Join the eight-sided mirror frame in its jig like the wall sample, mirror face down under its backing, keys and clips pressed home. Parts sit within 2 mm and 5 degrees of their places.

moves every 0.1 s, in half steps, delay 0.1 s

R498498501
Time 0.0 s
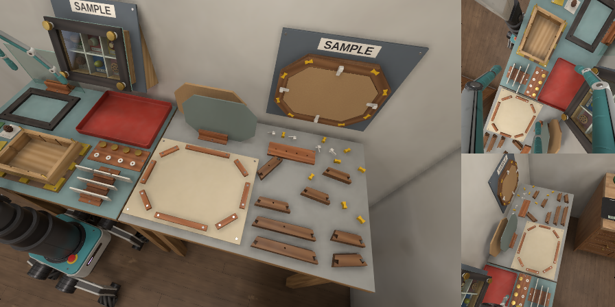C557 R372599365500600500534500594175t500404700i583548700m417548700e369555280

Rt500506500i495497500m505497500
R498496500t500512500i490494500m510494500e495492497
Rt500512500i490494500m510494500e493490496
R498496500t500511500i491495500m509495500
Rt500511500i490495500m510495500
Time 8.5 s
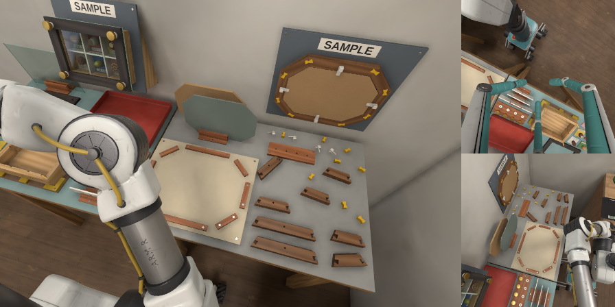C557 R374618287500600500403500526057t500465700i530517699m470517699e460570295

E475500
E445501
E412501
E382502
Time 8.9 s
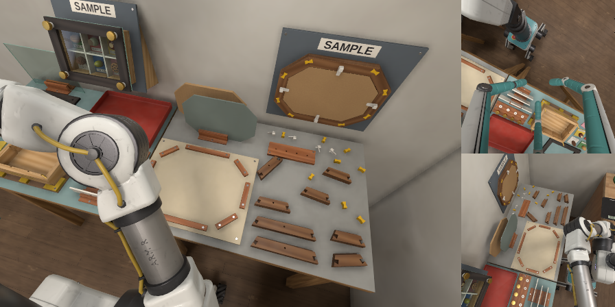C557 R374618287500600500403500526057t500465700i530517699m470517699e460570295

E362502
E352502
E355502
E370502
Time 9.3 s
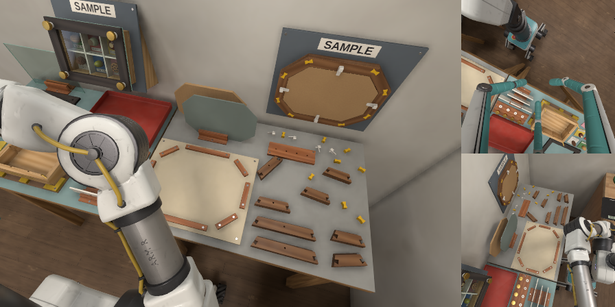C557 R374618287500600500403500526057t500465700i530517699m470517699e460570295

E395501
E429501
hold
hold
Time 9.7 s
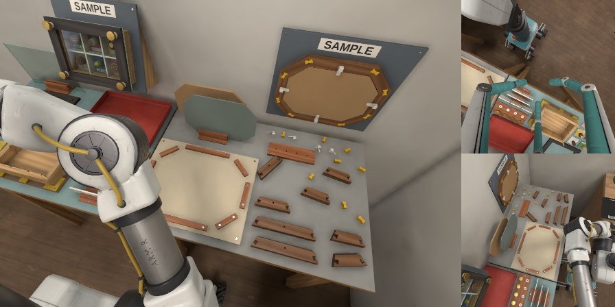C557 R374618287500600500403500526057t500465700i530517699m470517699e460570295

hold
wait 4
R501498498
R502498501500504500500
R506496505502508501500
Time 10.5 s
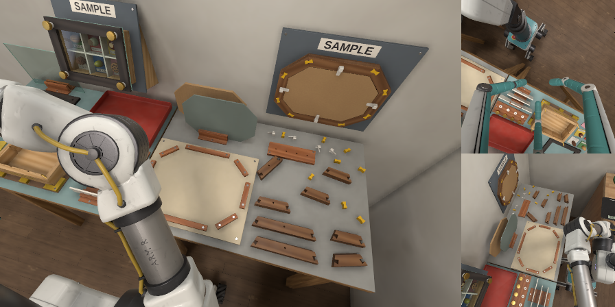C557 R374618287500600500403500526057t500465700i530517699m470517699e460570295

R510496513503516500500
R516494521503524500500
R522492529504534501500
R530490536504542501500
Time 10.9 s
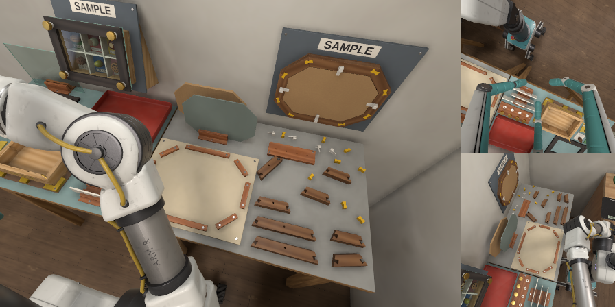C557 R376618289500600501406500534057t500465700i530517699m470517699e461570295

R538490545506550502500e545496512
R544488550506558502500e549496513
R551488557507564504500e555496513
R557488562506572505500
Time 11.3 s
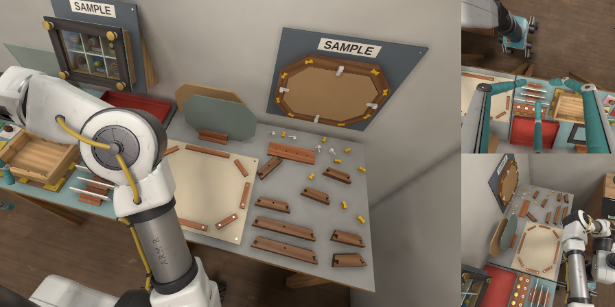C557 R382616297499600504419497559057t500465700i530517699m470517699e467569296

R565488566506580505500
R572488572508588506500
R580490573508594506500e579494507
R587490577506598508500
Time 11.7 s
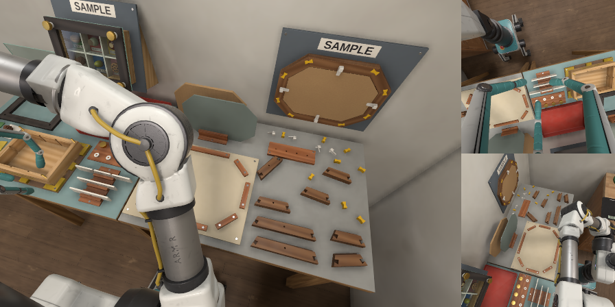C557 R392615308499600508453492588057t500465700i530517699m470517699e477567297

R594494578505604510500
R603496580505608510500
R611500576505614512500e596504498
R616502573505616512500e600508496
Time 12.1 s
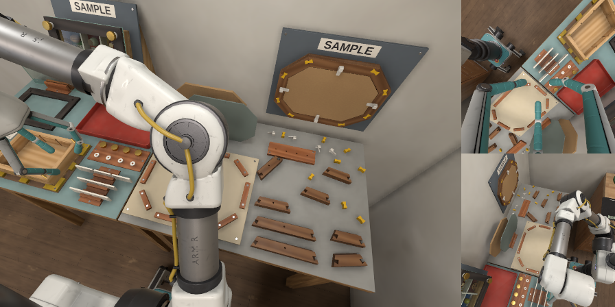C557 R408614321499599511508489599057t500465700i530517699m470517699e491566297

R622506573504620514500e602512495
R628510569502622513500e601512489
R631514562502624513500e600514485
R635520557502626513500e599518482
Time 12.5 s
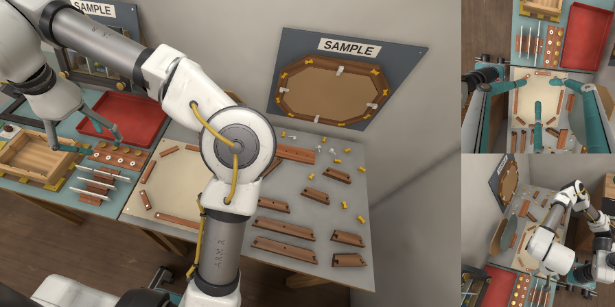C557 R428615333500599514568490573057t500465700i530517699m470517699e507567296

R636526553501626514500e602520476
R637528546501626514500e600524475
R636532537500624513500e597528472
R634536530500622513500e594530470
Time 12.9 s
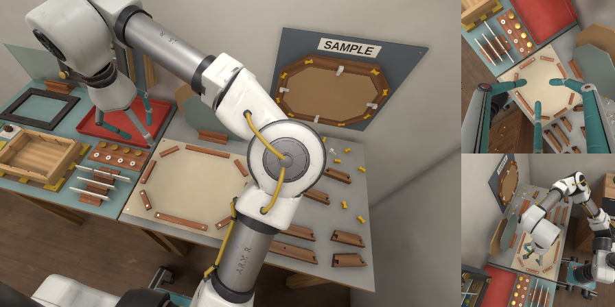C557 R450619341501599514599497513057t500465700i530517699m470517699e523570292

R632542524498620512500e591532467
R629544518498618512500e588534465
R624546509498614512500e584536464
R620548505497610510500e581540464
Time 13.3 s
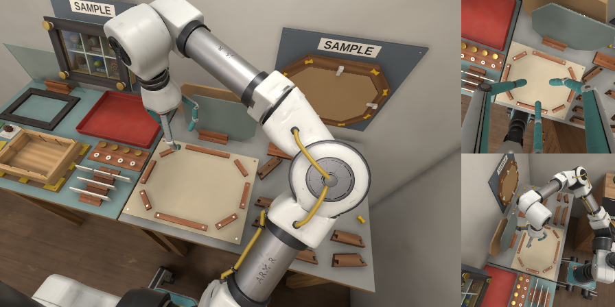C557 R472626345502599511586504449057t500465700i530517699m470517699e538574287

R613548500495606509500
R605548495495602509500
R596548490495596506500
R588548486495590506500
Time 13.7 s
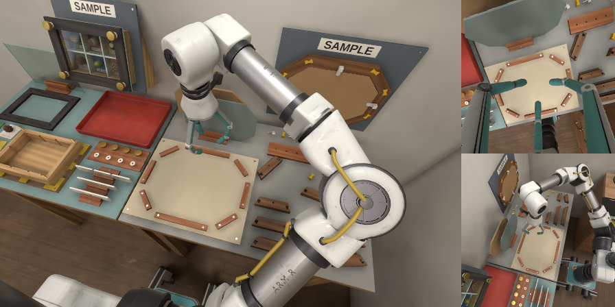C557 R490634345502600508544506410057t500465700i530517699m470517699e550580280

R581546485495582506500
R572544483495576506500
R565540482495568503500
R555536481495560503500
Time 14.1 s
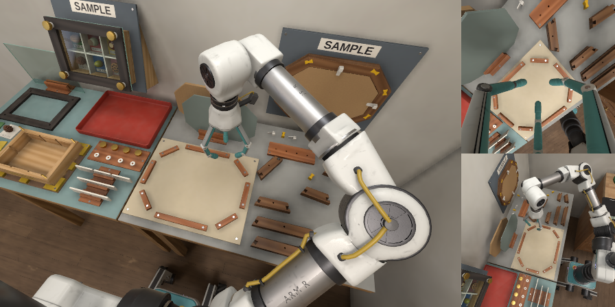C557 R503642343501600504499504400057t500465700i530517699m470517699e559585274

R547532482496552502500
R538528483496544502500
R530522486496538502500
R523516488497530500500
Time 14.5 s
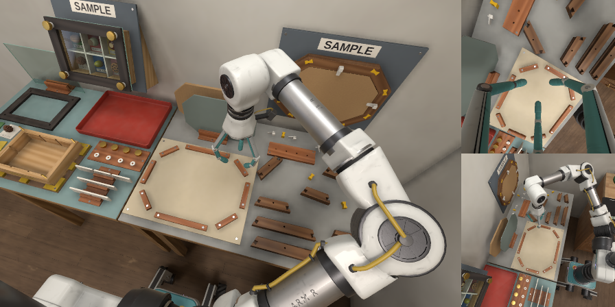C557 R511647340500600501471501404057t500465700i530517699m470517699e564588269

R515512492497520500500
R508506494
hold
R500500497500502500500
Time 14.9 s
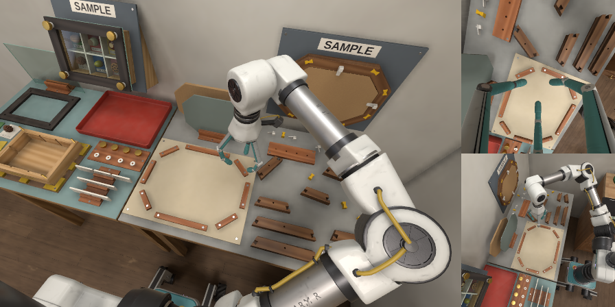C557 R514649338500600500461500408057t500465700i530517699m470517699e566590267

R498498499
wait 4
R496496499
R494496500
hold
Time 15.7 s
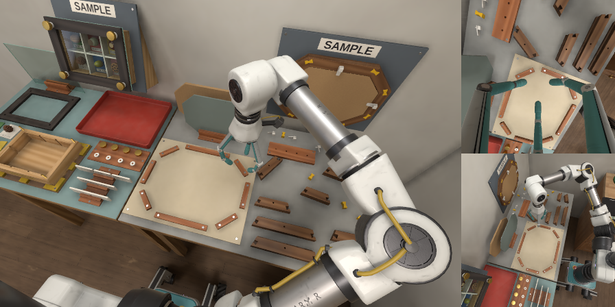C557 R514649339499600500460500408057t500465700i530517699m470517699e566590267

R496496499
hold
hold
R503498497500492500500
R511498496500482500500
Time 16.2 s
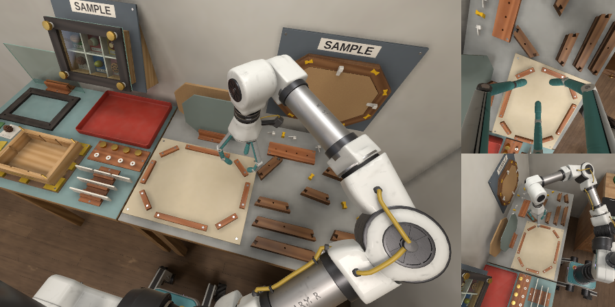C557 R514649339499600500460500408057t500465700i530517699m470517699e566590267

R528498492500462500500
R543498489501442498500
R559496487501420498500
R570498486500404500500
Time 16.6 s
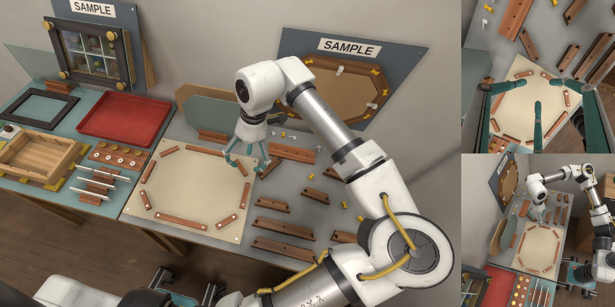C557 R519649338500600500481500402057t500465700i530517699m470517699e568592266

R577498484500394500500
R580498484500390500500
R580498484501390498500e528534464
R580496484501390498500e525528461
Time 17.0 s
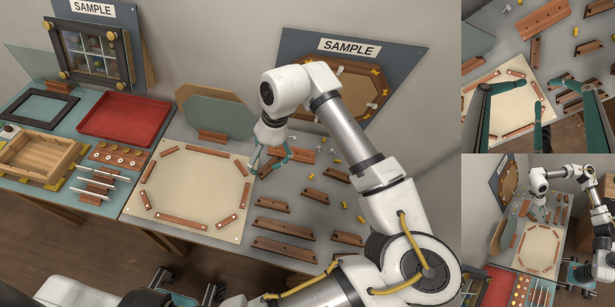C557 R531649335499600500537500407057t500465700i530517699m470517699e573598261

R580496484501388498500
R581496482498388499500
R581498482498388499500
R580498484498388499500
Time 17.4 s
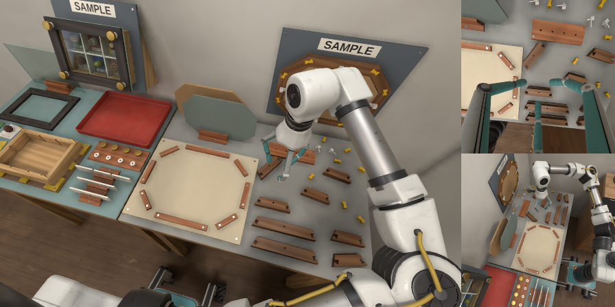C557 R544649333500600500584500445057t500465700i530517699m470517699e576603255

R580496484501388498500e516524469
R580496484501388498500e514520468
R580498484501388498500e512516471
R581502482500388500500
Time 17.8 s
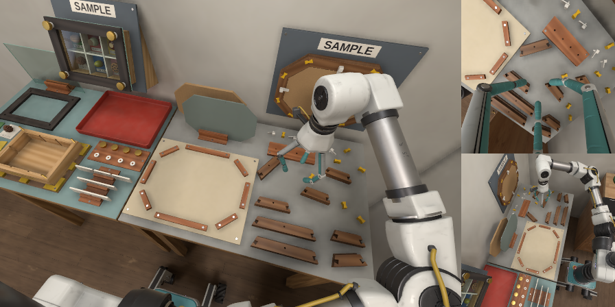C557 R557649331500600500600500503057t500465700i530517699m470517699e579607250

R581516482498388499500
R581534482498388499500
R577562484501392498500
R573584486501400498500
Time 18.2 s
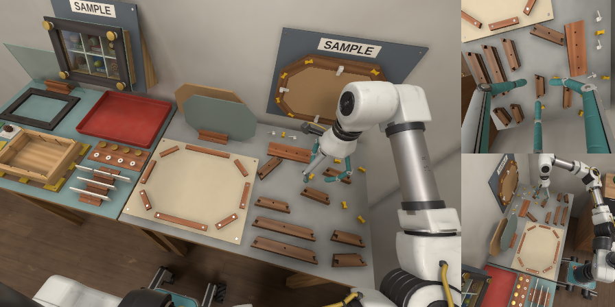C557 R571653328500600500580500560058t500465700i530517699m470517699e581610246

R559596487501416498500
R545594491500434500500
R528576492498458499500
R512554495
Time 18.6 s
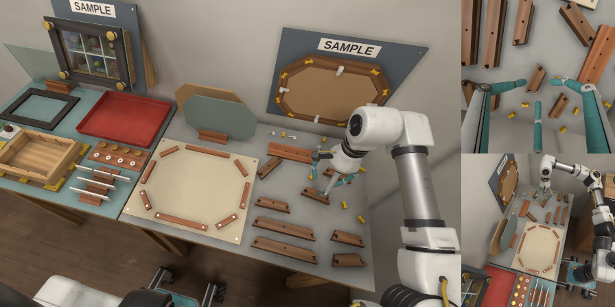C557 R580668326500600500546500589058t500465700i530517699m470517699e583618240

R503530497501490498500
hold
R498502499
hold
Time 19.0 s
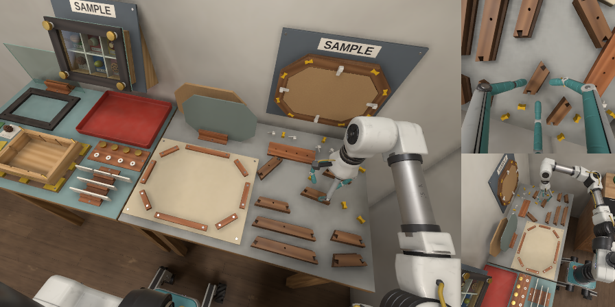C557 R582673326500600500540500592058t500465700i530517699m470517699e584620239

hold
R489500501e500494503
R479504503
R479510503
R486516501
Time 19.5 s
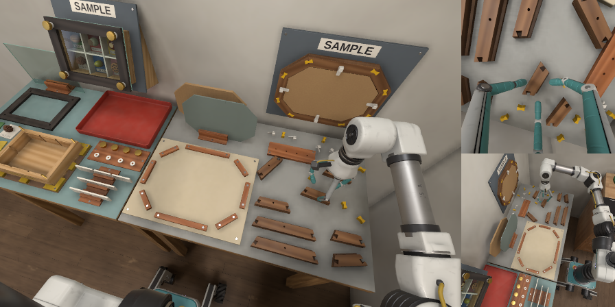C557 R581674326500600500540500592058t500465700i530517699m470517699e584620239

R493524499
R496530499
R498528499
R498524499
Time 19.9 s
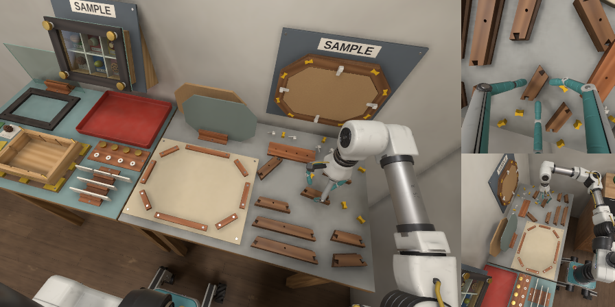C557 R579677327500600500540500592058t500465700i530517699m470517699e584621239

hold
hold
hold
R497498497
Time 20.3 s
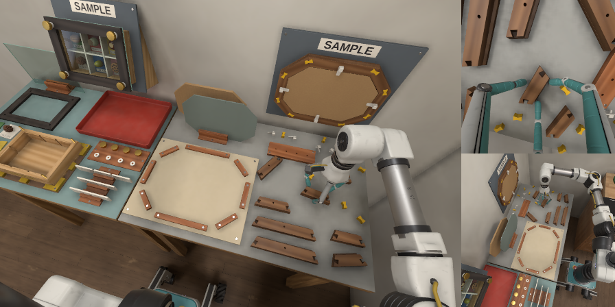C557 R579681327500600500540500592058t500465700i530517699m470517699e584622238

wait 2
Rt500506500i495497500m505497500
Rt500511500i490495500m510495500
Rt500512500i490494500m510494500
Rt500512500i490494500m510494500
